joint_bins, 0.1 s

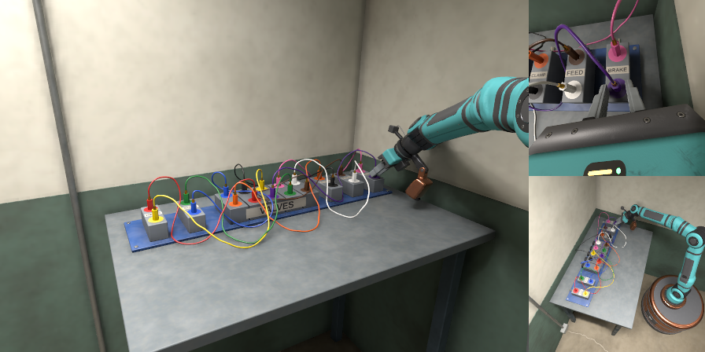R joints 35 14 96 41 43 115, 806 -392 75, 68 8 -73, 12 -99 -1, 30. Base. Camera 8 513 452, 82 -47 -32, -50 -87 0

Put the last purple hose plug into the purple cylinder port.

128 127 127 127 130 129 70 128 128 128
